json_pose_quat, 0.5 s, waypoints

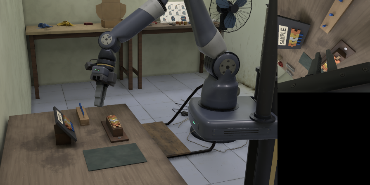R 535 143 88, 18 44 -88, -35 -81 -47, 15. Camera 454 1231 490, -5 -95 -32, -100 6 0
{"arm": {"position": [0.535, 0.143, 0.088], "rotation": [0.240, -0.950, 0.197, -0.047], "gripper": 0.015}}

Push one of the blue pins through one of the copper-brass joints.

{"arm": {"position": [0.569, 0.131, 0.091], "rotation": [0.224, -0.929, -0.097, -0.279]}}
